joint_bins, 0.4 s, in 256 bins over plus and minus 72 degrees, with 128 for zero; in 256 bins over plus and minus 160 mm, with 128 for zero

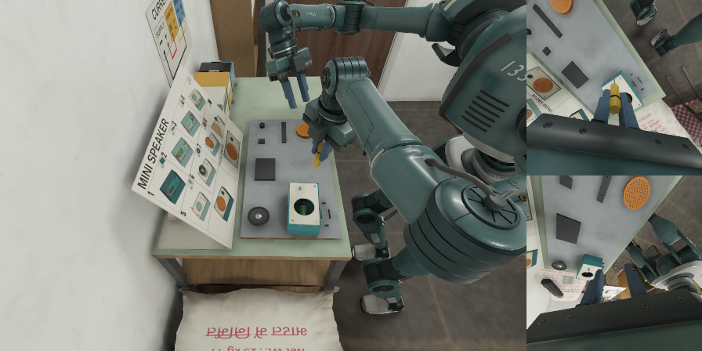R joints 76 37 -63 86 -73 102 102, 457 -133 1021, -31 39 -87, -77 -64 -1, 37. L joints 101 28 -94 108 -84 82 -62, 415 47 1010, 7 -9 -99, -62 78 -11, 16. Torso joints 401. Base. Camera 517 496 1489, 5 -62 -78, -100 -4 -3

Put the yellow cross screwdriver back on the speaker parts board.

128 128 128 128 128 128 128 85 129 134 127 137 120 116 205 0 127 128 128 128
